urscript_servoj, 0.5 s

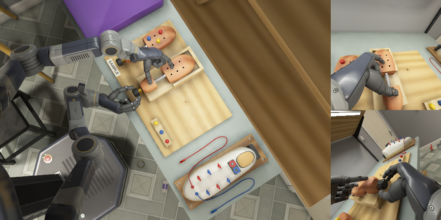R joints -51 54 -97 21 10 -109 -151, 486 92 61, 99 -4 -16, -2 -99 12, 37, tips 15 21 124, 24 73 126, 6 73 126, -10 41 65, -21 39 59. L joints 40 48 -66 74 62 -50 34, 610 94 100, -4 -67 -75, -100 -4 8, 61, tips 19 5 124, 15 -98 124, 6 -44 74, -10 -40 66, -21 -39 60. Torso joints 573. Base. Camera 421 -196 1329, 10 13 -99, 83 -56 1
servoj([-0.8978, 0.9400, -1.6865, 0.3603, 0.1778, -1.9004, -2.6383]) # right
rq_move(158) # right
set_thumb([0.015, 0.021, 0.124]) # right
set_index([0.024, 0.073, 0.126]) # right
set_middle([0.006, 0.073, 0.126]) # right
set_ring([-0.010, 0.041, 0.065]) # right
set_little([-0.021, 0.039, 0.059]) # right
servoj([0.6951, 0.8360, -1.1500, 1.2950, 1.0895, -0.8708, 0.5982]) # left
rq_move(92) # left
set_thumb([0.019, 0.005, 0.124]) # left
set_index([0.015, -0.098, 0.124]) # left
set_middle([0.006, -0.044, 0.074]) # left
set_ring([-0.010, -0.040, 0.066]) # left
set_little([-0.021, -0.039, 0.060]) # left
set_torso([0.573])
set_base([0.000, 0.000, 0.0000])

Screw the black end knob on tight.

servoj([-0.7317, 0.9849, -1.5917, 0.6245, 0.2273, -1.8746, -2.3049]) # right
rq_move(228) # right
set_thumb([0.017, 0.033, 0.122]) # right
set_index([0.023, 0.064, 0.125]) # right
set_middle([0.006, 0.064, 0.124]) # right
set_ring([-0.010, 0.041, 0.063]) # right
set_little([-0.021, 0.039, 0.057]) # right
servoj([0.6991, 0.8066, -1.1668, 1.2800, 1.0601, -0.8275, 0.5588]) # left
rq_move(132) # left
set_thumb([-0.007, -0.014, 0.122]) # left
set_index([0.013, -0.097, 0.125]) # left
set_base([0.000, 0.000, 0.0003])
